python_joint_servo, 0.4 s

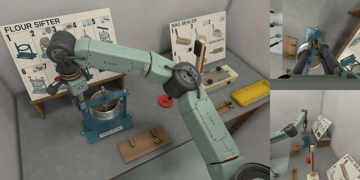R joints 19 109 -79 72 -74 106 -39, 766 195 213, -2 -1 -100, 99 11 -2, 15. Torso joints 596. Base. Camera 343 288 756, 50 -42 -76, -60 -80 4
arm.servo_j([0.329, 1.909, -1.379, 1.263, -1.285, 1.859, -0.677])
arm.gripper.move(0.015)
torso.move(0.596)
base.move(0.000, 0.000, 0.000)

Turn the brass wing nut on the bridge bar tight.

arm.servo_j([0.340, 1.970, -1.457, 1.268, -1.206, 1.798, 0.275])
arm.gripper.move(0.000)
